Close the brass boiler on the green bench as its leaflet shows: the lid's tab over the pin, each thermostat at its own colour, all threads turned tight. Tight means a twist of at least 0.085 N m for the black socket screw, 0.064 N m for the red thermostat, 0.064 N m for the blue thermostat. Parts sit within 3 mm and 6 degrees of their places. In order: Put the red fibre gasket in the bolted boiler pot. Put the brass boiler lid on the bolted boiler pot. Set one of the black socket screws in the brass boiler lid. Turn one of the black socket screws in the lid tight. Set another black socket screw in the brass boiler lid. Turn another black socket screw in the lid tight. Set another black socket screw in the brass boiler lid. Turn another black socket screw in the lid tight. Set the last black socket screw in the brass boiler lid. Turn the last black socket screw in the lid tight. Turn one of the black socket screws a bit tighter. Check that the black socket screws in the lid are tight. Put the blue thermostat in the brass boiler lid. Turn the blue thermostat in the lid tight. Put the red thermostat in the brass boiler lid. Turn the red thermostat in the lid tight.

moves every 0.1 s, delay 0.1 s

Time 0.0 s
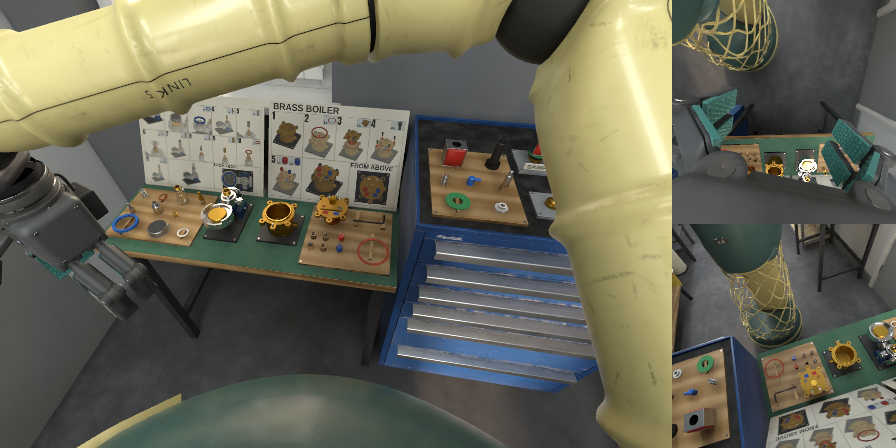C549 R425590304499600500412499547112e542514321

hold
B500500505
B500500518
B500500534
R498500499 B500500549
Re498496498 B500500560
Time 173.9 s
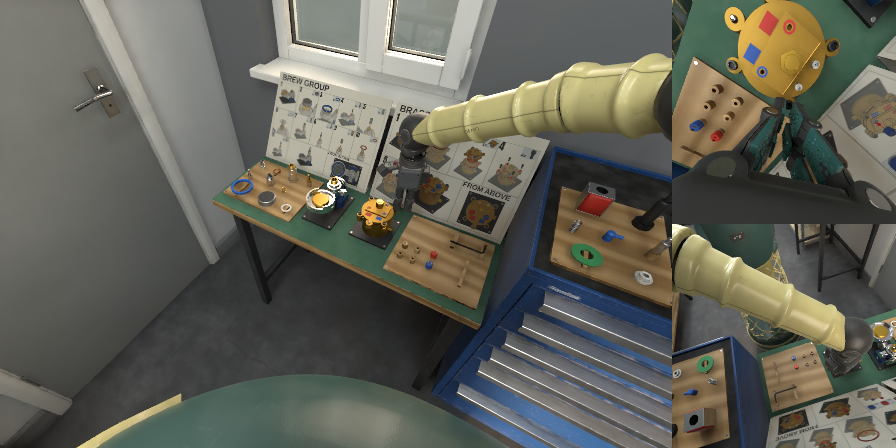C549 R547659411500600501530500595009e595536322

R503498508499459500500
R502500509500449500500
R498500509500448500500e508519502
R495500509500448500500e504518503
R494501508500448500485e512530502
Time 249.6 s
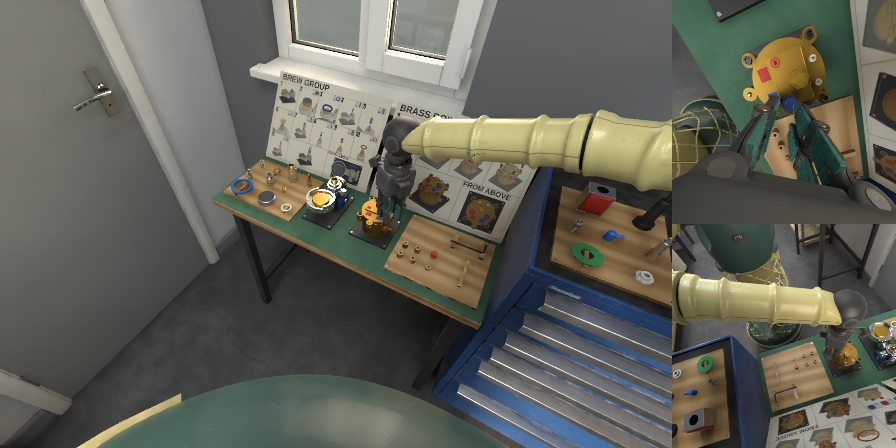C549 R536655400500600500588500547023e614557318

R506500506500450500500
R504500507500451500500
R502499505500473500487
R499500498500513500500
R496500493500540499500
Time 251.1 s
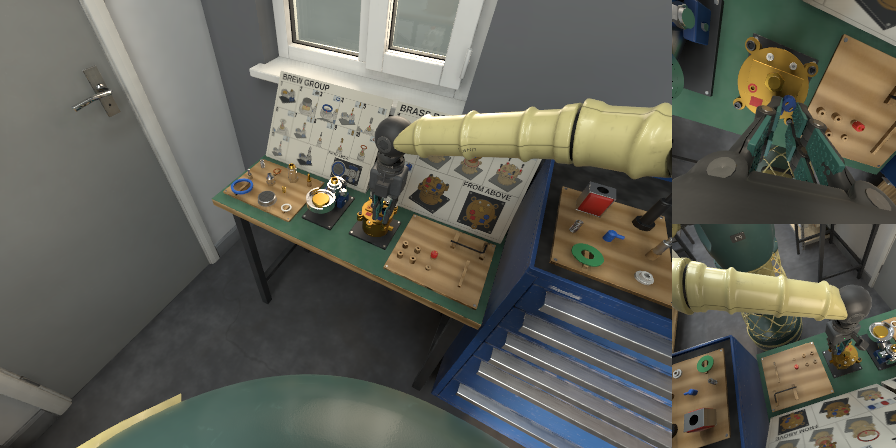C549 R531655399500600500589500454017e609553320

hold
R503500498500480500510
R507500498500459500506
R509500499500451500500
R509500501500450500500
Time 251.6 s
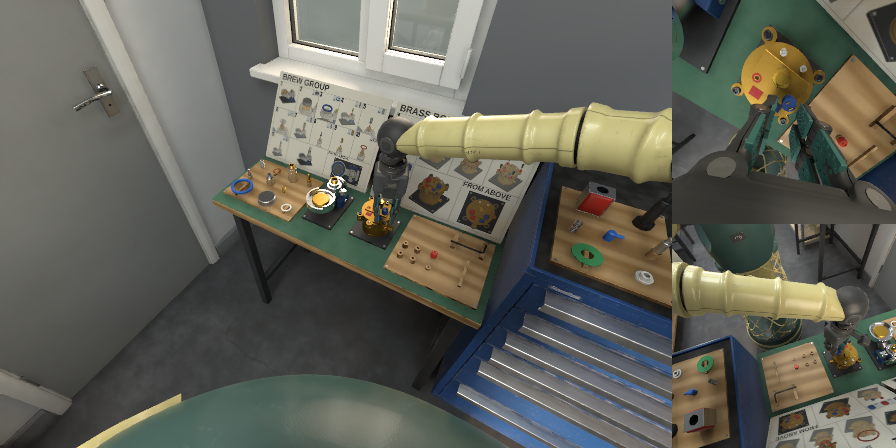C549 R533655399500600501600500491023e611554319

R508500502499451500500
R508500503500451500500
R507500505500450500500
R506500506500450500500
R505500508500451500500
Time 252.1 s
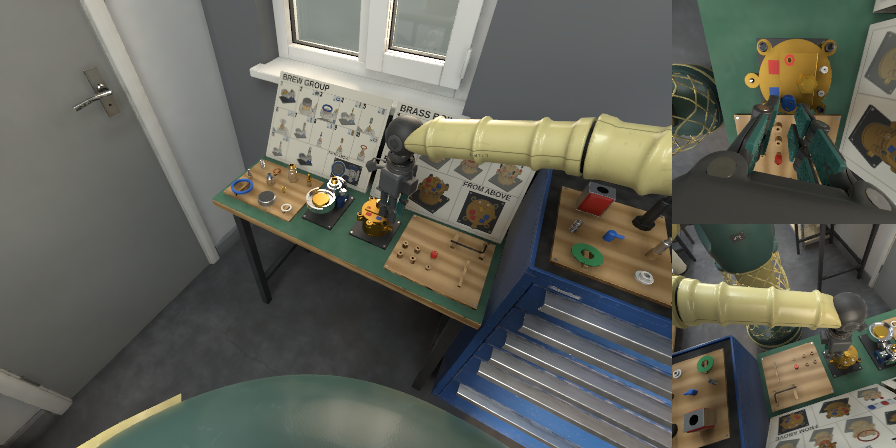C549 R538655401500600500566500575023e615559318

R502500505500470500487e497496501
R499500498500509500500e492481502
R496499494500538499500
R495498493500549499500
R493498494500550500500
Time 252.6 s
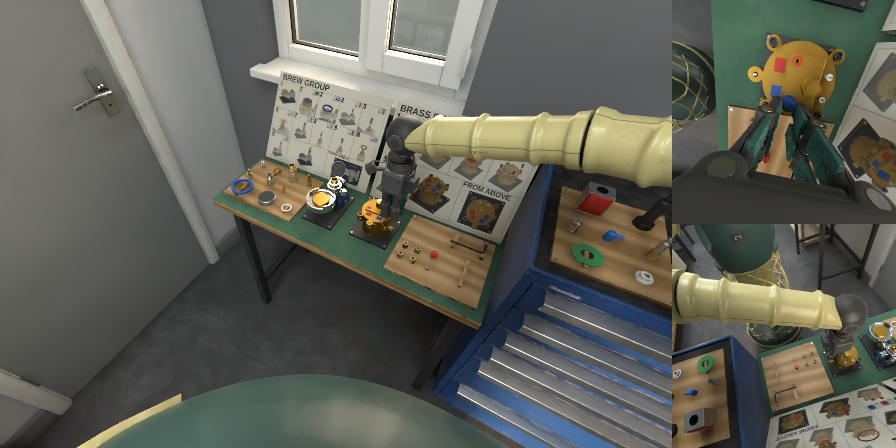C549 R538656401500600500567500574017e614556318

R492498495500550500493
R492499497501549500500
R491499499501549500500
R491498500500551500500
R492499502500547500510
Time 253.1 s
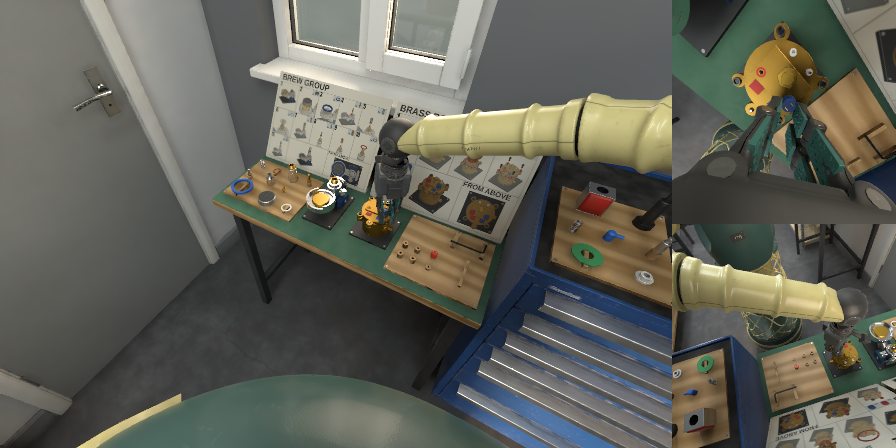C549 R533656399500600500599500490017e609549319

R498499500500512500506
R505499498500472500500
R509500499500453500500
R509501500500450500500
R508500502500450500500
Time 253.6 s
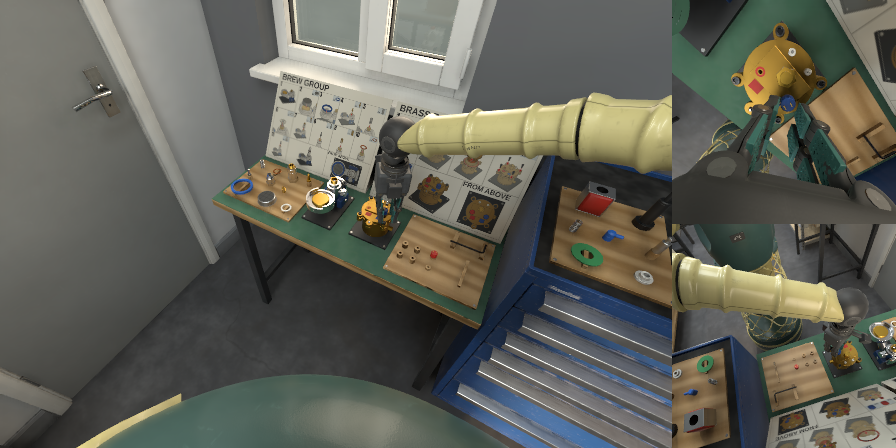C549 R534655399500600500600500510023e609549319

R507500503500451500500
R507500505500451500500
R506500506500451500500
R505500507500451500500
R502500505500470500487
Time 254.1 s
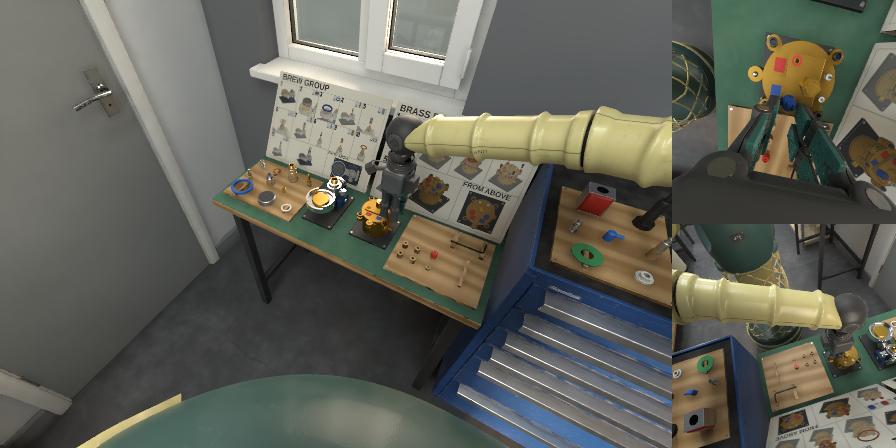C549 R538655401500600500551500586023e614556318

R499500499500508500500
R496499494500538500500
R494499493500549500500
R493499494500550500493
R492499496500550500500
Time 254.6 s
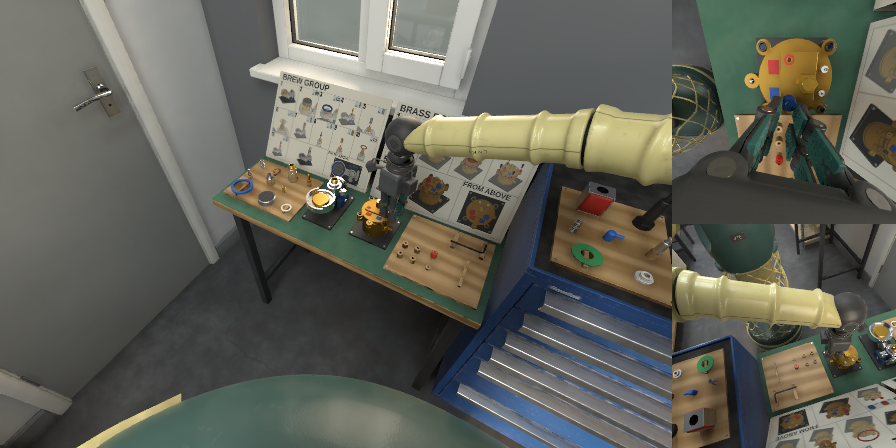C549 R537656400500600500580500560017e613555318

R492499497500549500500
R491499499500550500500
R491499501500551500500
R492499502500547499510
R498499501500512499506
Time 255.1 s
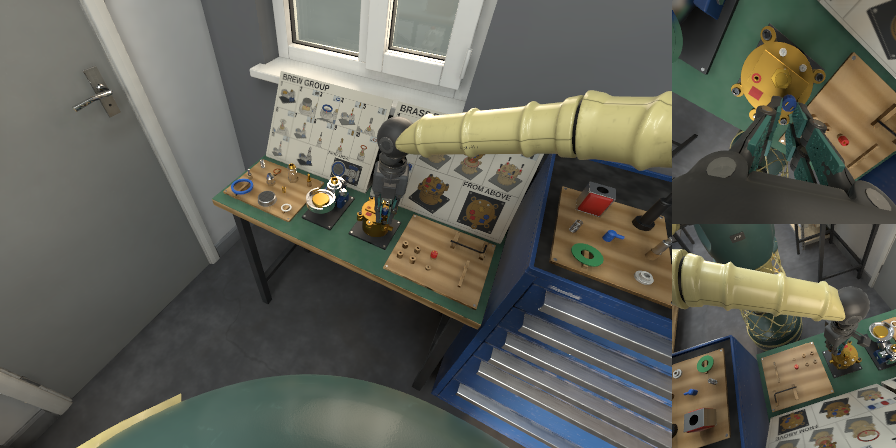C549 R532656399500600500596500471017e608548320

R505500499501472500500
R509500498500453501500
R510500500500450500500
R508500503500450500500
R507500503500450500500
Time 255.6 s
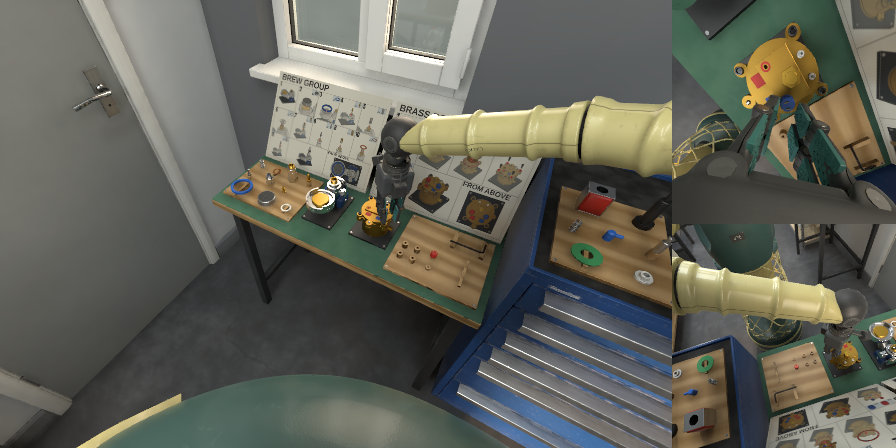C549 R535655399500600500596500528023e610551319

R507500504500451500500
R506500506500451500500
R504500508500451500500
R502500505500470500487
R499500498500508500500
